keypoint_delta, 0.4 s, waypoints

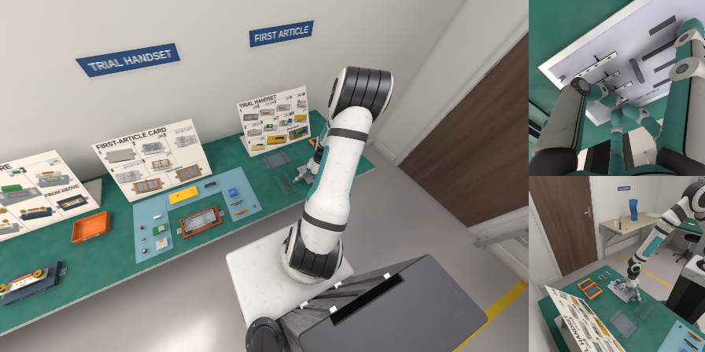R 268 803 556, 5 100 1, 53 -2 -85, 14, tips 0 -15 132, 107 -35 134, 10 12 133, -9 11 133, -108 -35 134. Base. Camera 817, 0 82 57, 100 0 0

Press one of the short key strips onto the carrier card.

R496496499503500496498500503t500500499i502499499m498499499r500500500l498498498
